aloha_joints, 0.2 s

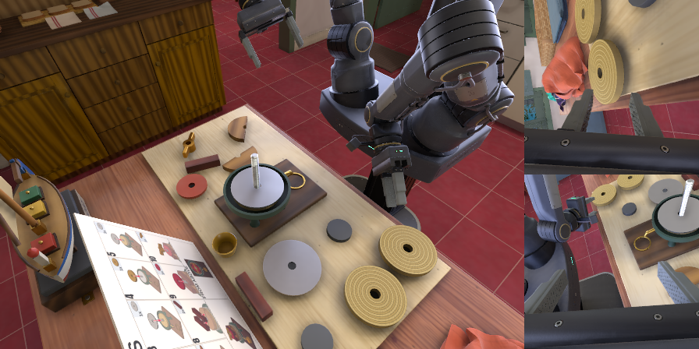R joints 4 3 -5 104 29 80 91, 372 -163 301, 0 75 -66, 96 -19 -22, 110. L joints -11 54 21 143 87 -95 92, 324 240 72, 46 73 -50, -27 -42 -87, 44. Torso joints 502. Camera 807 416 640, -36 -57 -74, -82 57 -4
[-0.200, 0.934, 0.363, 2.491, 1.525, -1.654, 1.614, 0.40, 0.071, 0.048, -0.084, 1.820, 0.511, 1.388, 1.584, 1.00, 0.502]

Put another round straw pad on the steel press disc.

[-0.194, 0.933, 0.358, 2.491, 1.516, -1.652, 1.611, 0.40, 0.071, 0.048, -0.084, 1.820, 0.511, 1.388, 1.584, 1.00, 0.502]
